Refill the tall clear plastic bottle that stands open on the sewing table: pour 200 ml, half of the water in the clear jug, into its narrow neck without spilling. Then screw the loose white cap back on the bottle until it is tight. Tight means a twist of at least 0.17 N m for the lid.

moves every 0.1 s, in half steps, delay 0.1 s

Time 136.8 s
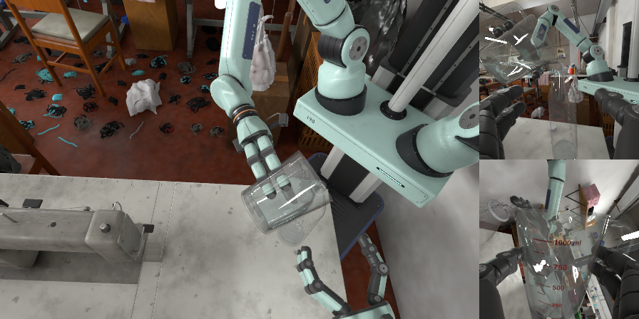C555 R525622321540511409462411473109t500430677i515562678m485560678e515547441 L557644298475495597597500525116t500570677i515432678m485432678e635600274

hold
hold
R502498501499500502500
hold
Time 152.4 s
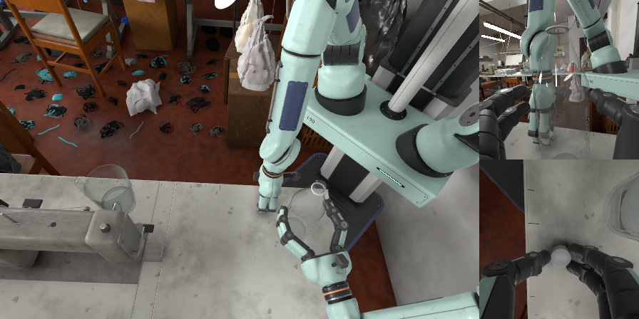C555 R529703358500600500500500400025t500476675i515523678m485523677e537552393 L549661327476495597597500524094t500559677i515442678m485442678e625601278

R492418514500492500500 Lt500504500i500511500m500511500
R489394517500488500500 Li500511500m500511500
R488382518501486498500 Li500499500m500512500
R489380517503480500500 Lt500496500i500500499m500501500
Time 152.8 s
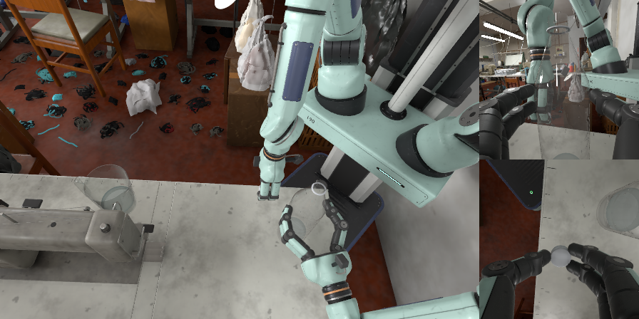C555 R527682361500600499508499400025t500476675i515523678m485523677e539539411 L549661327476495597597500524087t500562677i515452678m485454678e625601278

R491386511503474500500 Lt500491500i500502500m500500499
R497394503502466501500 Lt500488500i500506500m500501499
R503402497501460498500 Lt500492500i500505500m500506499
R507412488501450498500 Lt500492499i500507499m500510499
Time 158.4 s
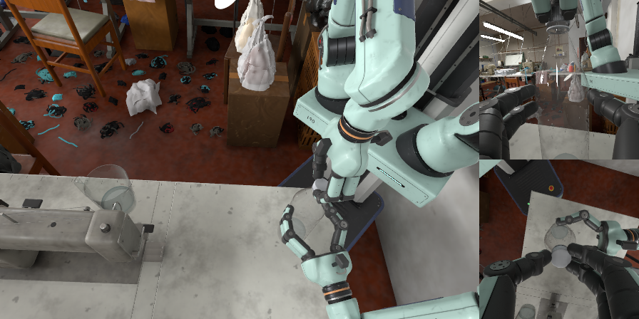C555 R550629331500600500500500400022t500477676i515522677m485522678e557530415 L549661328476495597597500524080t500557676i515454678m485454678e625601278

R503502500500586500500
R501502498500586500500
R501502498500586500500
R501502498500586500500
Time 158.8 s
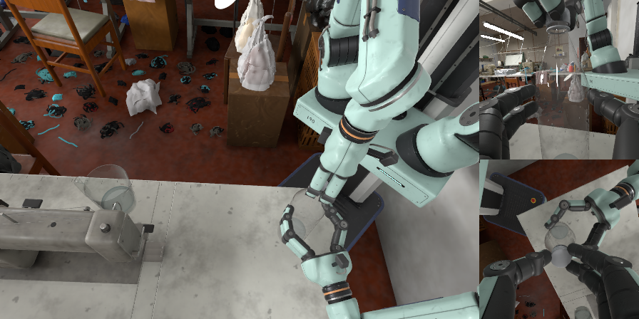C555 R550629331500600500441500419022t500477676i515522677m485522678e561530414 L549661328476495597597500524080t500557676i515454678m485454678e625601278

R501500498500586500500e529496493
R501500498500586500500
R503502497500586500500
R500502497500584500500
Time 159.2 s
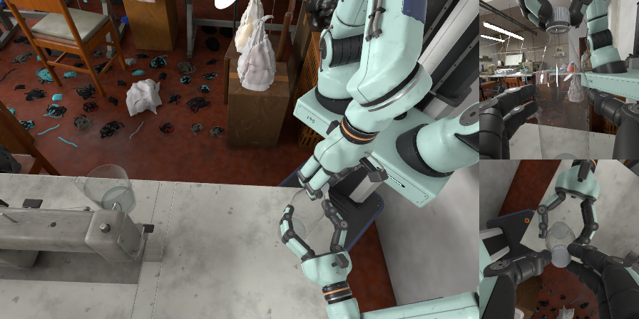C555 R551629330500600500404500470022t500477676i515522677m485522678e566529412 L549661328476495597597500524080t500557676i515454678m485454678e625601278

R500500497500584500500
R500502497500586500500
R500502497500586500500t500518493i500484494m500485494
R498500499500586500500
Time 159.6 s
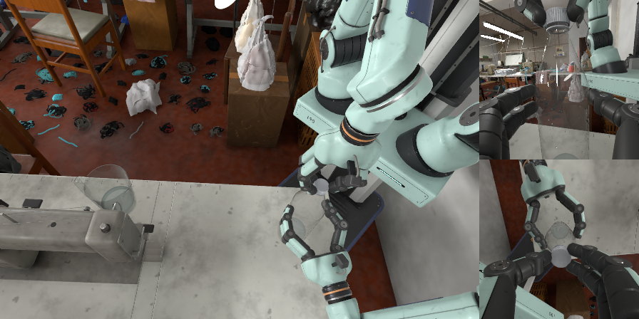C555 R551629330500600500405500532022t500477676i515522677m485522678e572529410 L549661327476495597597500524080t500557676i515454678m485454678e625601278

R498502499500586500500
R498502499500586500500
R498500499500586500500
R497500500500586500500
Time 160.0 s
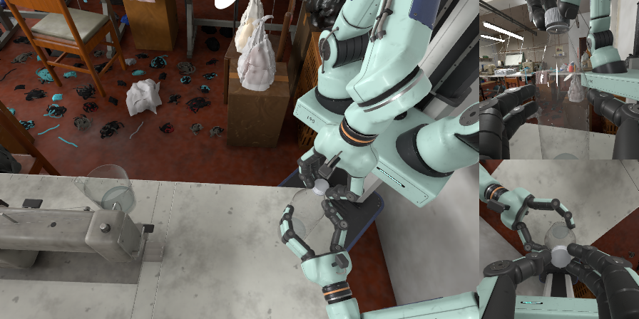C555 R550629329500600500443500582022t500477676i515522677m485521677e578529408 L549661328476495597597500524079t500556676i515454678m485455678e625601278

R497500500500584500500 Lt500491500i500507500m500508500
R497502500500580500500
R497502500500574500500
R499500502502562501500
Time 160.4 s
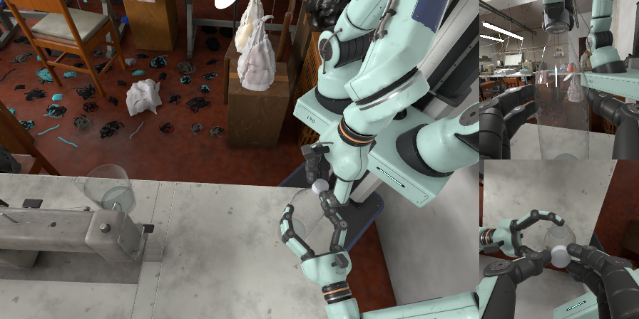C555 R550630329500600500497500600022t500477676i515521677m485522677e584530406 L549661328477495597597500523078t500555676i515454678m485455679e625601278

R499500502502546501500
R500500500500526500500i500487495
hold
hold
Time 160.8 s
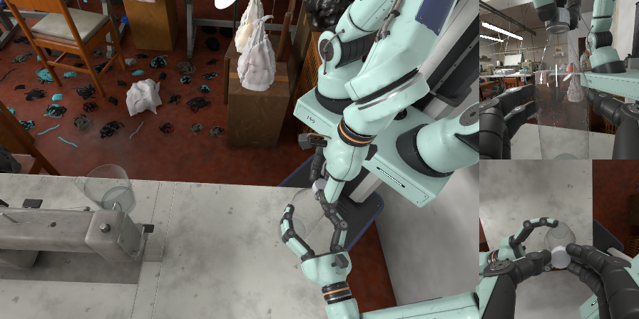C555 R550630329500600500518500598022t500477676i515520677m485523677e587531404 L549661328477495597597500523078t500555676i515455678m485455679e625601278

Rt500514495i500491497m500487496 Lt500494500i500505499m500506499
Rt500505499i500497499m500495499 Lt500498500i500502500m500502500
Rt500499500i500501500m500501500 Lt500501500i500499500m500499500
hold
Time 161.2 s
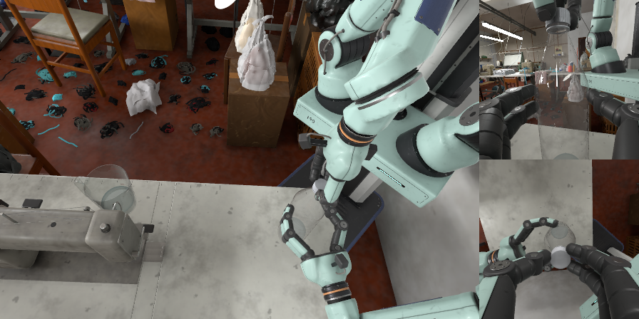C555 R550629329500600500518500598024t500476676i515520677m485525678e587531404 L549661328477495597597500523080t500557676i515454678m485454679e625601278

Ri500501500 Li500499500m500499500
Rt500500499i500501500m500500499 Lt500501500i500499500m500499500
Rt500498500i500503500m500502500 Lt500502500i500497500m500497500
Rt500493500i500509500m500507500 Lt500506500i500491500m500491500
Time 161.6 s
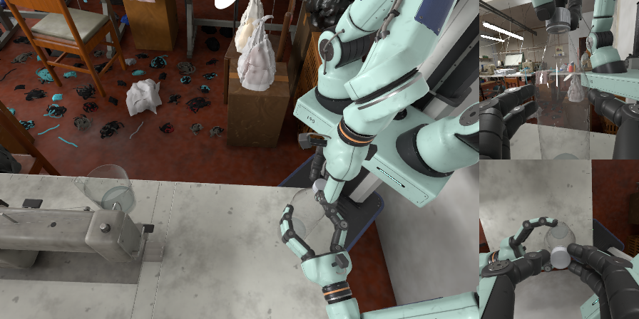C555 R550630329500600500519500598028t500474676i515523677m485526677e587531404 L549661328476495597597500524084t500559676i515452678m485453679e625601278

Rt500488500i500514500m500511500 Lt500510500i500487500m500486499
R500500500t500488500i500514500m500512500 Lt500510500i500486499m500486499
Ri500509501m500507500 Lt500509500i500488499m500488499
Lt500504500
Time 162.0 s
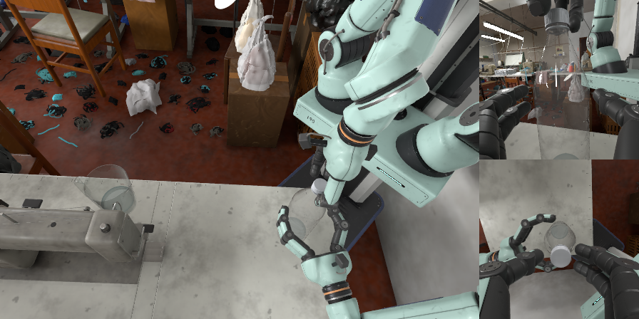C555 R550630329500600500519500598054t500461676i515537677m485538678e587531404 L549661328476495597597500524110t500570676i515437678m485437678e625601278

Lt500501500i500496500
Lt500498500
Lt500497500
hold
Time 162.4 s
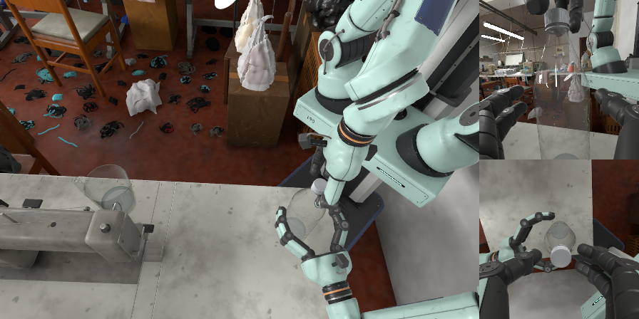C555 R550630329500600500519500598056t500460676i515539678m485538678e587531404 L549661328476495597597500524113t500569676i515433678m485434678e625601278

hold
hold
hold
hold
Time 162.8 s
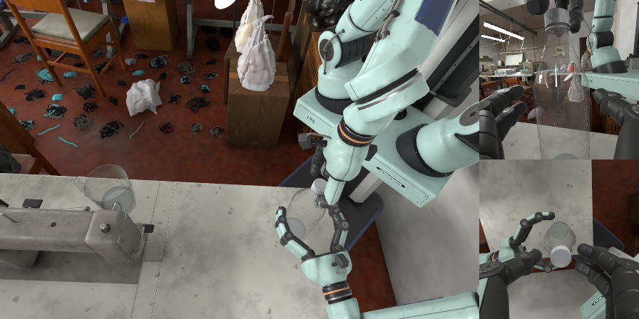C555 R550630329500600500519500598056t500460676i515539678m485538678e587531404 L549661328476495597597500524112t500568676i515433678m485434678e625601278

hold
R500492500
R500482500
R500466500 L502498494
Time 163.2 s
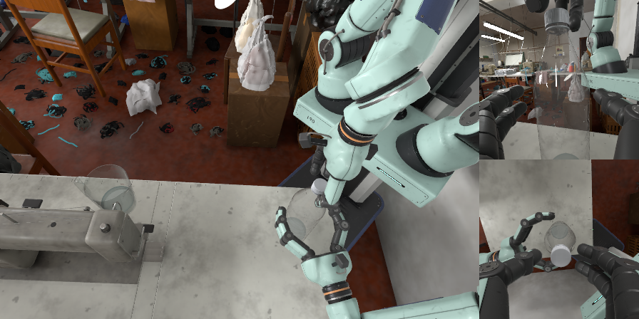C555 R550628329500600500519500598056t500460676i515539678m485538678e587531405 L549661328476495597597500524112t500568676i515433678m485434678e625601278

R500452500 L504494483
R500438500 L506490467
R500432500 L512486453
R500436500 L516482438
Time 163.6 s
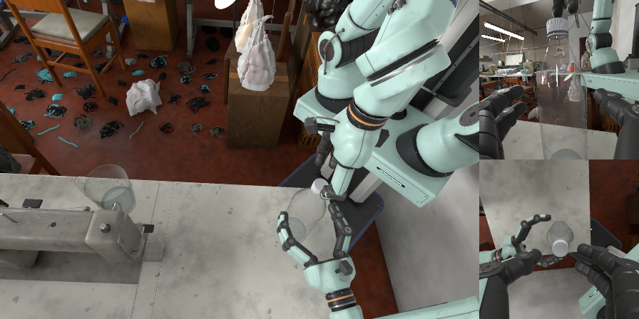C555 R550616329500600500519500598056t500460676i515539678m485538678e587529408 L551659321476495597597500524112t500568676i515433678m485434678e628601277

R502450501 L516478428
R500466500 L515478427
R500480500 L515480433
R499490502 L514484442
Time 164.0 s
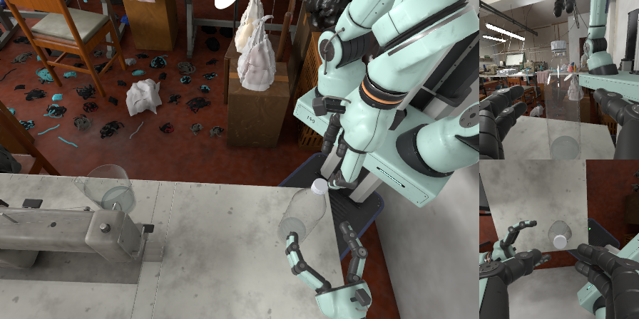C555 R550608329500600500519500598056t500460676i515539678m485538678e586528410 L554655306476495597597500524112t500568676i515433678m485434678e632604275

R500496500 L511488455
L505492471
L504494483
hold
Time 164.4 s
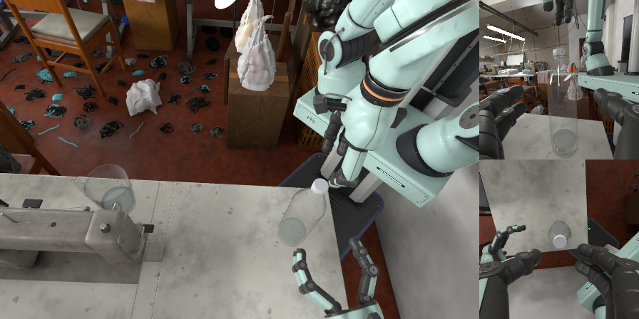C555 R550607329500600500519500598056t500460676i515539678m485538678e586528410 L556653299476495597597500524112t500568676i515433678m485434678e633606274

hold
hold
L500500500
hold
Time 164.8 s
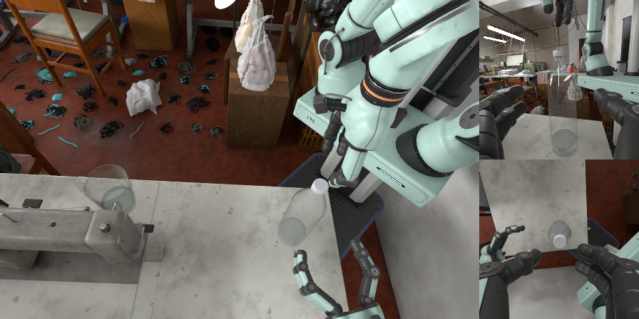C555 R550607329500600500519500598056t500460676i515539678m485538678e586528410 L556653299476495597597500524112t500568676i515433678m485434678e633607274

hold
hold
hold
hold
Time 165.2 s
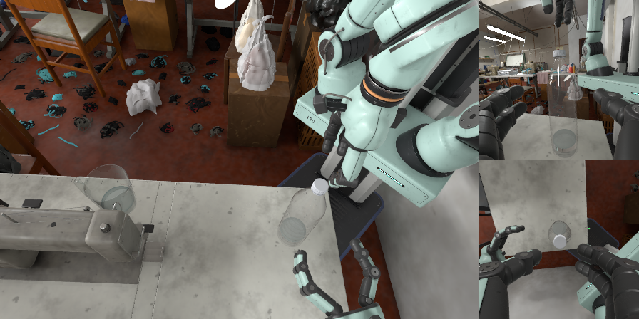C555 R550607329500600500519500598056t500460676i515539678m485538678e586528410 L556653298476495597597500524112t500568676i515433678m485434678e633607274

hold
hold
hold
hold
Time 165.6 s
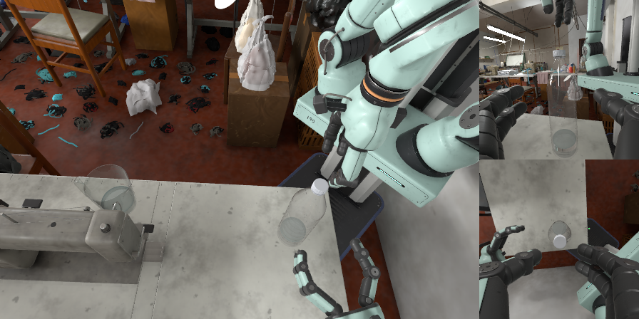C555 R550607329500600500519500598056t500460676i515539678m485538678e586528410 L556653298476495597597500524112t500568676i515433678m485434678e633607274

hold
hold
hold
hold
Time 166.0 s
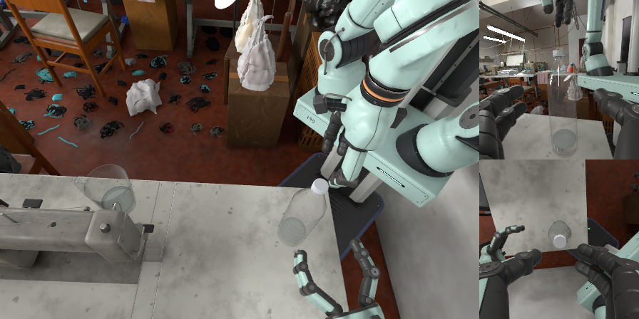C555 R550607329500600500519500598056t500460676i515539678m485538678e586528410 L556653298476495597597500524112t500568676i515433678m485434678e633607274

done
